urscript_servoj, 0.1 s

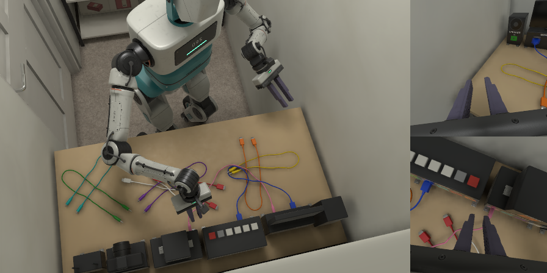R joints 54 47 -34 88 51 -101 37, 573 -385 917, 28 -8 -96, -29 -96 0, 19. L joints 17 35 -36 142 -6 -92 51, 487 203 949, 86 7 -50, 8 -100 1, 28. Torso joints 341. Base. Camera 708 -566 2255, -24 29 -93, 68 73 5
servoj([0.9424, 0.8121, -0.6008, 1.5381, 0.8982, -1.7601, 0.6498]) # right
rq_move(216) # right
servoj([0.3033, 0.6168, -0.6295, 2.4740, -0.0986, -1.6021, 0.8972]) # left
rq_move(199) # left
set_torso([0.341])
set_base([0.000, 0.000, 0.0000])

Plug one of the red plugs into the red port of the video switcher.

servoj([0.9514, 0.8054, -0.6507, 1.5709, 0.9806, -1.7054, 0.4440]) # right
rq_move(202) # right
rq_move(198) # left
